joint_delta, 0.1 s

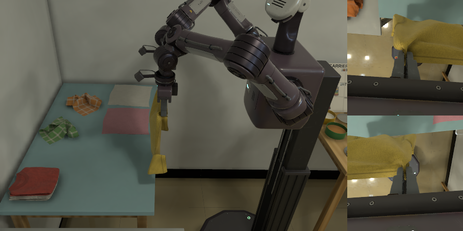R joints 137 22 -120 101 -72 41 -17, 470 -93 1233, 0 0 -100, 0 -100 0, 4. L joints 138 22 -121 100 -72 40 -18, 471 98 1232, 0 1 -100, -1 -100 -1, 3. Torso joints 848. Base. Camera 489 1036 1868, -5 -82 -57, -100 3 4

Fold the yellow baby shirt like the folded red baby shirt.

R478503498510514475513502 L478505498511514475512497 B500500500
